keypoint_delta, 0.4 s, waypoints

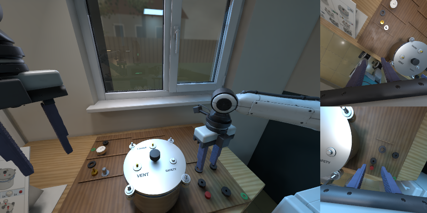R 179 366 286, 0 100 1, 94 0 34, 51. L -232 185 161, 4 100 -2, 60 -1 80, 50. Base. Camera 514, 0 41 91, 100 0 0

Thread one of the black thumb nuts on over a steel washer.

R500587502501500497501501498 L491489496476502513499500499 B500500500
